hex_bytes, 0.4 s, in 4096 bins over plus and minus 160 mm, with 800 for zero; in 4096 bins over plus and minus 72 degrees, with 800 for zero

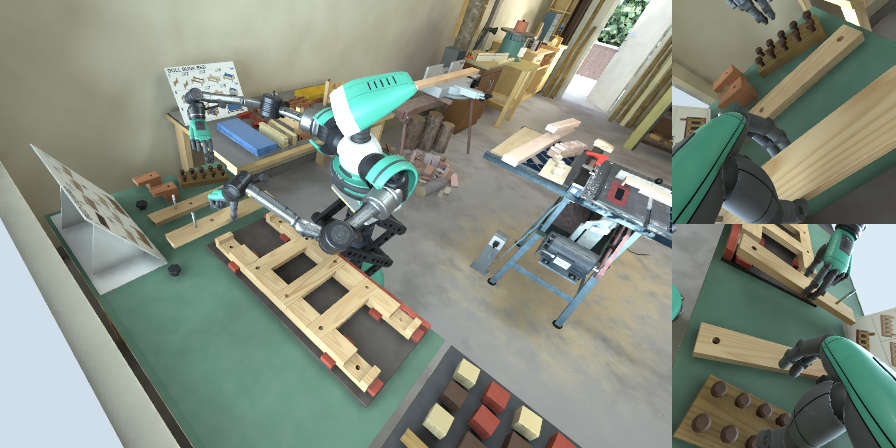R -409 723 1169, 0 100 0, 43 0 -90, 69, tips 15 6 125, 24 91 126, 6 89 125, -10 40 65, -21 39 59. L -262 769 881, -3 100 -1, 71 1 -70, 52, tips 15 -13 124, 24 -80 125, 7 -80 126, -10 -40 57, -22 -41 51. Base. Camera 849, 11 65 75, 99 -16 0

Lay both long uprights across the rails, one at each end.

690BCF9808027FE68751D8008277FA7FE7EE8017FF7EC7FF8008008007FC7F17FF74CC5C66C7F98037B29EC8137517CC7F685D7F17F885D7E47FA7EE7F4800800800800800800
